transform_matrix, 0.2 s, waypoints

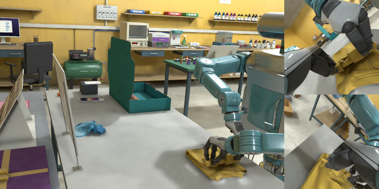R 408 174 60, -1 -10 -100, 9 99 -10, 3, tips 14 33 126, 21 49 125, 4 52 126. L 522 165 59, 6 -36 -93, -15 92 -37, 2, tips 15 -33 125, 22 -48 125, 4 -52 126. Base. Camera 1131 968 568, -35 -90 -27, -94 35 5
right matrix: -0.996 0.092 -0.007 0.408 0.092 0.991 -0.097 0.174 -0.002 -0.097 -0.995 0.060; gripper: 0.003; thumb: 0.014 0.033 0.126; index: 0.021 0.049 0.125; middle: 0.004 0.052 0.126
left matrix: -0.988 -0.146 0.057 0.522 -0.156 0.919 -0.362 0.165 0.001 -0.366 -0.931 0.059; gripper: 0.002; thumb: 0.015 -0.033 0.125; index: 0.022 -0.048 0.125; middle: 0.004 -0.052 0.126
base: 0.000 0.000 0.000

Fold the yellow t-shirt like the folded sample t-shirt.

right matrix: -0.996 0.092 -0.004 0.408 0.092 0.992 -0.085 0.176 -0.004 -0.085 -0.996 0.053; gripper: 0.013; thumb: 0.015 0.029 0.124; index: 0.021 0.064 0.126; middle: 0.004 0.063 0.124
left matrix: -0.988 -0.148 0.052 0.522 -0.156 0.929 -0.336 0.167 0.002 -0.340 -0.940 0.053; gripper: 0.014; thumb: 0.016 -0.029 0.124; index: 0.022 -0.064 0.126; middle: 0.004 -0.064 0.126
